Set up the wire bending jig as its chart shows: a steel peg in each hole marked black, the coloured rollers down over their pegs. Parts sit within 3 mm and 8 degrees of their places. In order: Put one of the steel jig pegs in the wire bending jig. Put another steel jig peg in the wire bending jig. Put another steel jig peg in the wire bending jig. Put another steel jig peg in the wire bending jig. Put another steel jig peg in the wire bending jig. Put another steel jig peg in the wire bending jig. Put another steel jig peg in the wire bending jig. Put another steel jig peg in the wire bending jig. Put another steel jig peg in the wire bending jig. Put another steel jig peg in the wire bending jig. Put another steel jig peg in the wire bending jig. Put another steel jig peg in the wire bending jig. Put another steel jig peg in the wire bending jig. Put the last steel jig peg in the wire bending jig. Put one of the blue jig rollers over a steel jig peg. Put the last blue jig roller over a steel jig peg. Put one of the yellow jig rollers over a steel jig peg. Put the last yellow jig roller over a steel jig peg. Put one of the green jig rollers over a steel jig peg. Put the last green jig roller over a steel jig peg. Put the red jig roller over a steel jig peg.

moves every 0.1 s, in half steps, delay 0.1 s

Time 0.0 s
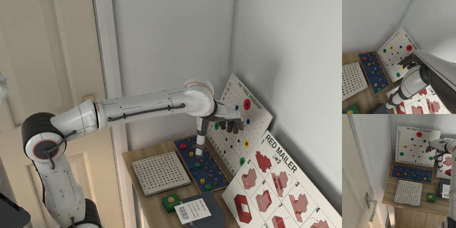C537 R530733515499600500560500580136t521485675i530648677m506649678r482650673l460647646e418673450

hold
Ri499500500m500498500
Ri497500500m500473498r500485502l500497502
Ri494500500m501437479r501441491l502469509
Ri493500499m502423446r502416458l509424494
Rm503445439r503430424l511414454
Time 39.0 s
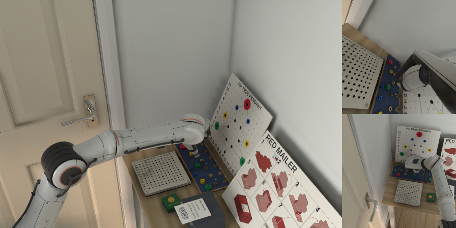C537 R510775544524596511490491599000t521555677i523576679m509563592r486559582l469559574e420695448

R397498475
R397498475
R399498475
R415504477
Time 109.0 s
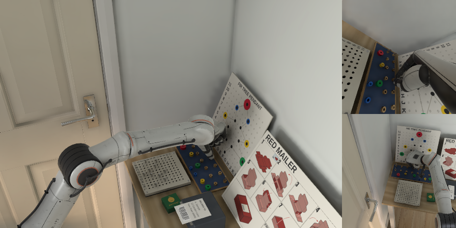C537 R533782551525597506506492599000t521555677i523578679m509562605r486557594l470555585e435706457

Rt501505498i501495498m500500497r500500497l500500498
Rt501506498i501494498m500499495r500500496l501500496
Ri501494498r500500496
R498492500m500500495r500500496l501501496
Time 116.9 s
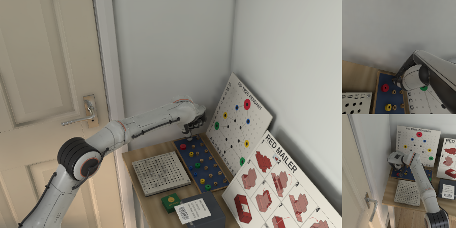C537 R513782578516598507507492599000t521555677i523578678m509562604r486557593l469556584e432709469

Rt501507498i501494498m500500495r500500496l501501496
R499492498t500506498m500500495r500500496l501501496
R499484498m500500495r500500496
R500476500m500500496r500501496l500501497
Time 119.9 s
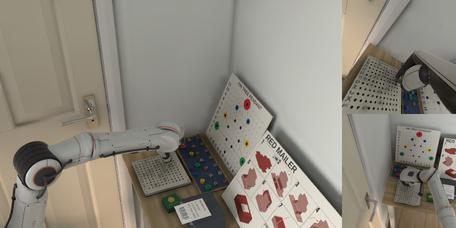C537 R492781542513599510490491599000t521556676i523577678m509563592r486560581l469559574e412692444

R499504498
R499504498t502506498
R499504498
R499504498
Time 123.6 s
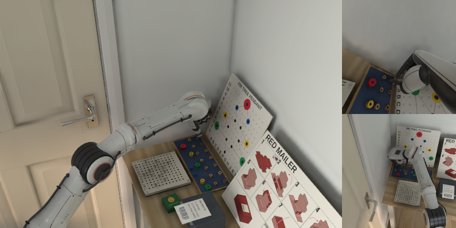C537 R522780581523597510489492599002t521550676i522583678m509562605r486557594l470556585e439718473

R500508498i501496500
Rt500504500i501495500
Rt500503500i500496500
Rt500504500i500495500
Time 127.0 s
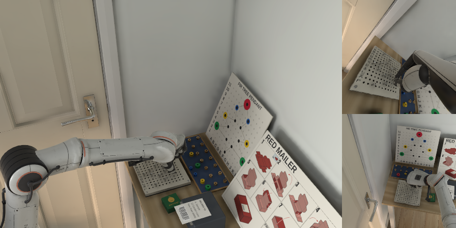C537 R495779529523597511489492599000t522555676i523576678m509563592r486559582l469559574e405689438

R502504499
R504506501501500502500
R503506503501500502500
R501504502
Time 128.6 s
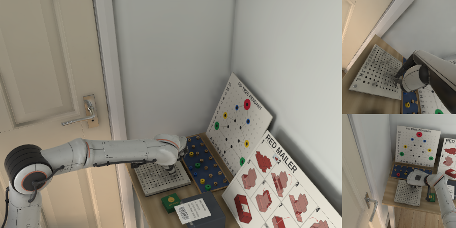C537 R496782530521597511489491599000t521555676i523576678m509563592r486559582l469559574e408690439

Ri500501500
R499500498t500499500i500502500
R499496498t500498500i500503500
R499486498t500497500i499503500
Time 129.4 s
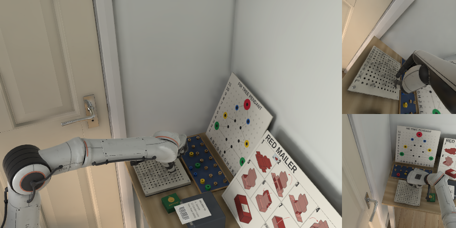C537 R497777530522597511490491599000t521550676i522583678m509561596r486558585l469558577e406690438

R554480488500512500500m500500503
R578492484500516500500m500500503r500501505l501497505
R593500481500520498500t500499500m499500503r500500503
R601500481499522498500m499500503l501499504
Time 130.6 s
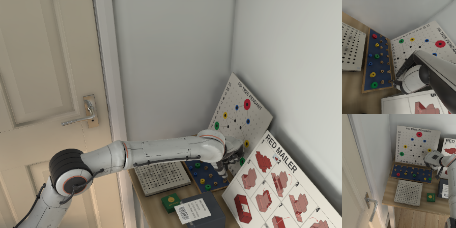C537 R544776521524597502524492597002t521549676i522583678m509562605r486557593l470556585e432700446

R498498500
hold
hold
hold
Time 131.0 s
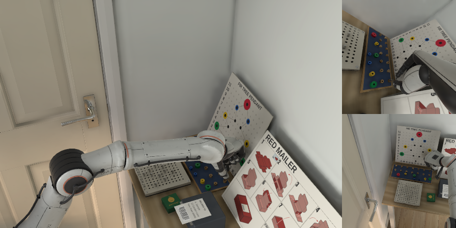C537 R544776521525597502524492597002t521549676i522583678m509562606r486557593l470556585e431700446

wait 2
R496510499
R496520499
R496522499
R498518500t500501500i500498500
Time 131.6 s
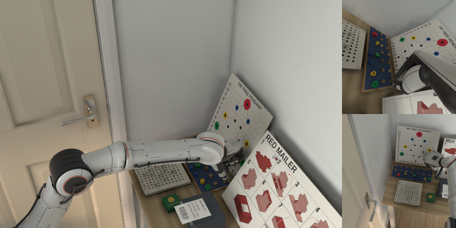C537 R544779521525597502524492597002t521549676i522583678m509562606r486557593l470556585e432700446

R498512500t500503500i500496500
R499510498i500495500
Rt500503500i501495500
Rt500503500i501495500
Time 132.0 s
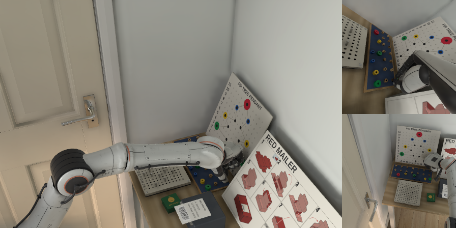C537 R544782521525597502524492597000t521552676i523579678m509562606r486557593l470556585e432700446

Ri501495500
Rt500499501i500499500
Rt500502499i500496498m500500499r500500499l501500499
Rt501506498i501494497m500499495r500500496l501500496
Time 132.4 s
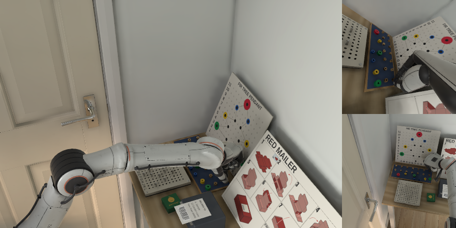C537 R544782521525597502524492597000t521552677i523576679m509562606r486557593l470556585e432700446

Ri501495498
R498492500t501507499i501494499m500500495r500500496l501501496
R498484500m500500495r500500496l501501496
R498476500t501505498r500500496
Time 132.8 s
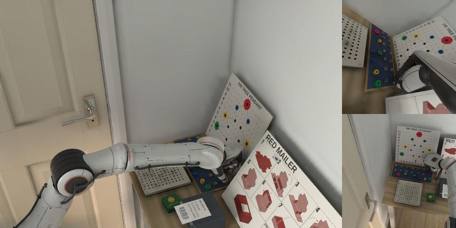C537 R544781521525597502524492597000t521554676i523576679m509561600r486557589l470556580e432700446

R496472501m500500496r500501496l500501497
R480472505500494500500m500500496r500501497l500501497
R460476513500486500500
R435486521500478500500m500501497r499502498l500501498
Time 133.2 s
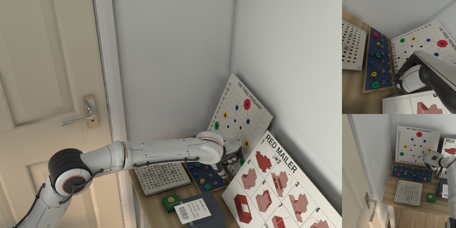C537 R540775522526597503519492598000t522553676i523575679m509561594r487557584l470558576e429699445

R417494529500472500500
R406498533500468500500
R401500536500466502500m500501499r500502498
R396500537500466502500
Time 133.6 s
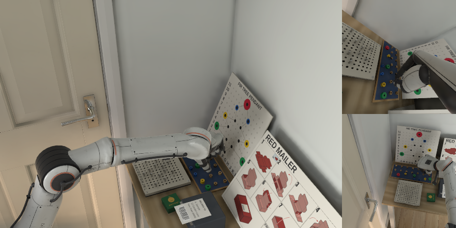C537 R520775530525596509496492600000t522553676i523575679m509563592r486559582l469558574e421695444

R401500534501468504500
R413504528501470504500
R435510521499476504500
R462516513500486502500
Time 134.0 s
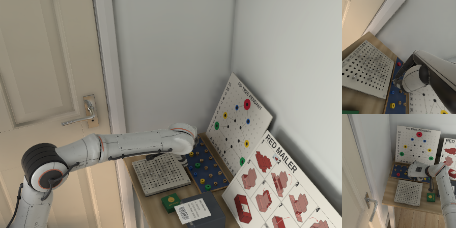C537 R503776536523596514476492597000t522553676i523575679m509563591r486561581l469558574e415693444

R485520504
R496512501
R499504498
hold
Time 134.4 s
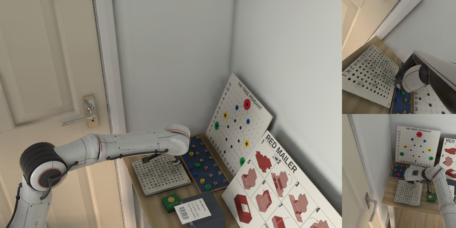C537 R500779537522597514473492596000t522553676i523575679m509563591r486561581l469558574e415693444

R499498498
hold
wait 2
R500498500501500504500
R500498502502500509500
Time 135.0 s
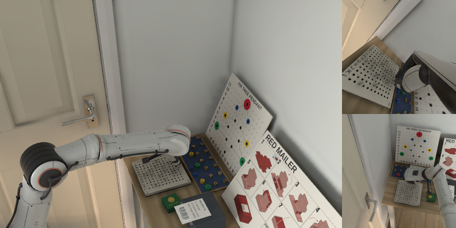C537 R499779537520597515473491596000t522553676i523575679m509563591r486561581l469558574e416693444

R501500502502500509500
R501502502
R501504502
R501502502
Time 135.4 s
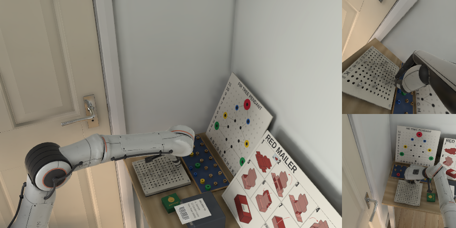C537 R500780538516597515473489596000t522553676i523575679m509563591r486561581l469558574e418694446

R501504502
R500504500
R498504500
R499504498
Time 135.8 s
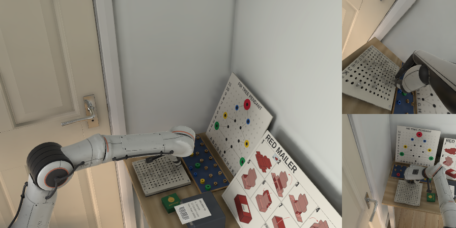C537 R500781539516597515473489596000t522553676i523575679m509563591r486561581l469558574e419694446

R499504498
R499502498
hold
R498500500
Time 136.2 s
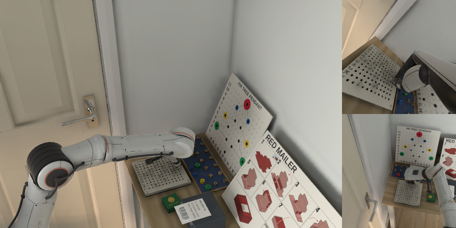C537 R500782539516597515473489596000t522553676i523575679m509563591r486561581l469558574e419694446

hold
hold
R499498498
Rt500503500i500497499
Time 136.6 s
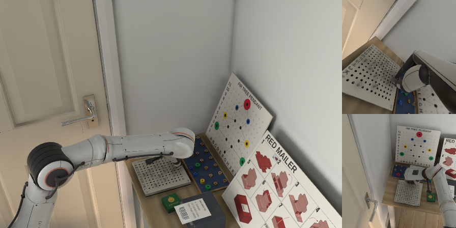C537 R500782539516597515473489596000t522553676i523575679m509563591r486561581l469558574e419694446

R499500498t500499500i500499500
Ri500501500
Rt500499500i500502500
R498494500t500498500i500503500
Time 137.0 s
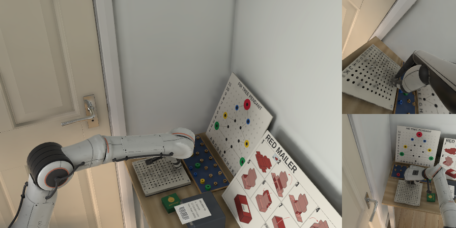C537 R500782538516597515473489596000t521551676i523576679m509563591r486561581l469558574e419694446

R498486500t500497500i499503500
R499476498t500496500i499508500m500500503r500499502l500498503
R499470498i499507500l501497504
R507470496499502504500t500498500m500496507r500497509l501496505
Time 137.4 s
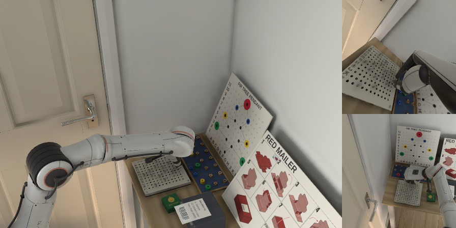C537 R500779538516597516473489596003t521548676i523581678m509563593r486560582l469557576e418694445

R516472492496504507500t500500501m500498507l501499507
R530480485493508513500t500501500m500500504r499500505
R544490478489512520500t500501500m500500503r500500503l500501504
R556498472488514526500m500500503r500500503
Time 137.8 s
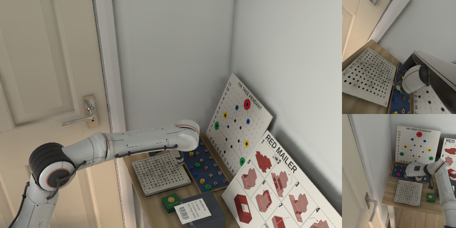C537 R504774536510599511478491597004t521548677i522585679m509562600r486558590l470555583e424697448

R560502471485514527500m500500503
R556508474486514523500m500500503
R542520479489510518500m500501503
R526526486493506513500
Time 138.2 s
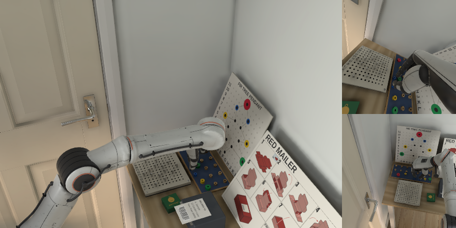C537 R516775530491600501489498599004t521548676i522585679m509561604r486558593l470555584e439707452

R512524493497504505500
R503514497
R498504500
hold
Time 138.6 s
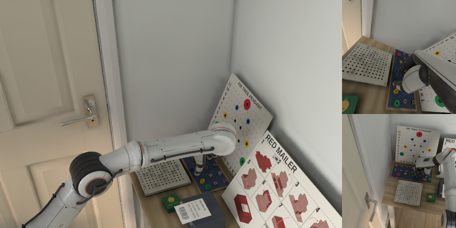C537 R518780528487599499492500600004t521548676i522585679m509562605r486558593l470555584e442709453

hold
hold
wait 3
R496508499
R496516501
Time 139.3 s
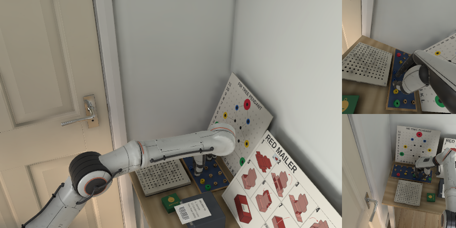C537 R518781529487599499492500600004t521548676i522585679m509562605r486558593l470555584e442709453

R496518501
R498514500
R498510500
R498504500
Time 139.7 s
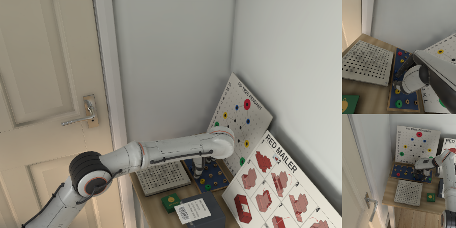C537 R518784529487599499492500600004t521548676i522585679m509562605r486558593l470555584e442709453

R498500500
hold
Rt500505500i500494500
hold
Ri501493499
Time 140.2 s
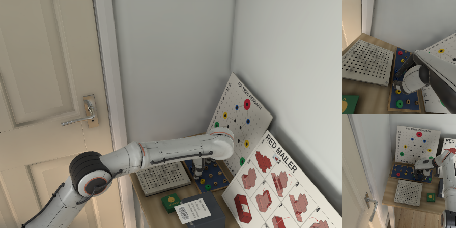C537 R518785529487599499492500600001t521550677i522583679m509562605r486558593l470555584e442709453

Rt501501500i501496499
Rt501502499i501495498m500500498r500500499l501500499
Rm500500496r500500497l501501497
Rt500503499i500497499
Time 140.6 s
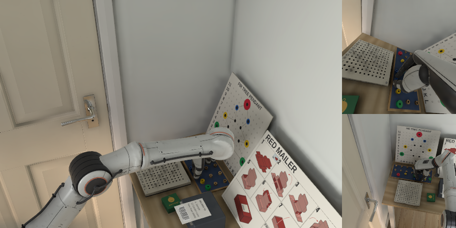C537 R518785529487599499492500600000t521550677i523580678m509562603r486558592l470556583e442709453

Rm500500497r500500497l500501497
hold
hold
Rt500501500i500498500
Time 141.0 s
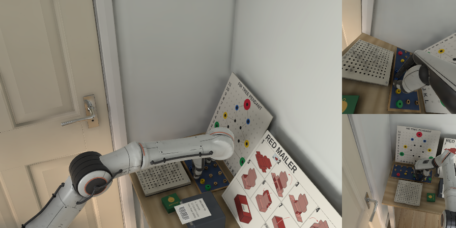C537 R518785529487599499492500600000t521550677i523580679m509562601r486557589l470557580e442709453

Rt500499500i500500499m500500501r500500501l500500501
Ri500501500
Rt500498500i500502500
Rt500498500i499503500
Rt500497500i499503500
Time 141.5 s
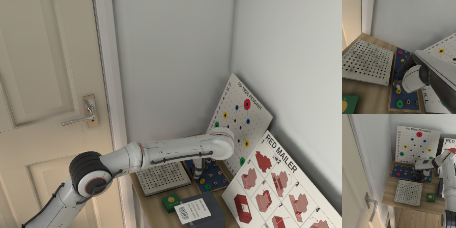C537 R518785529487599499492500600002t521549677i523582678m509562602r486558590l469557581e442709453

Rt500497500
Rt501497500i500502500
hold
R498500500t500499500
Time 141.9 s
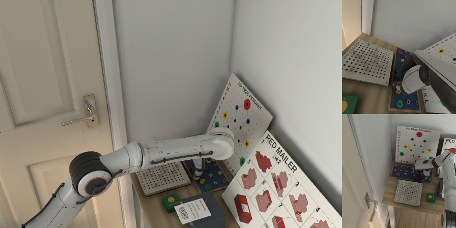C537 R518785529487599499492500600007t521545677i522584678m509562602r486558590l469557581e442709453

R498502500t500506500i501495500m499499504r500500504l501499503
Ri500495500
Ri500494500
Rt500507499i500495500
Rt499508499i500498500
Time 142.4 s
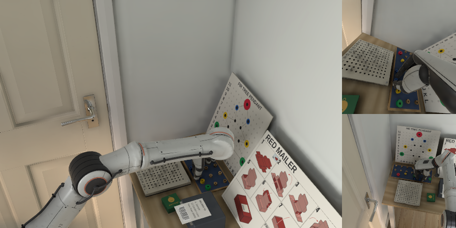C537 R518785529487599499492500600001t522548677i523579679m508561605r486557594l470556584e442709453

Rt500504499i501497499
Rt500505498i501496498m500500498r500500498l500500499
Rm500500496r500500497l500500497
R498502500r500500496
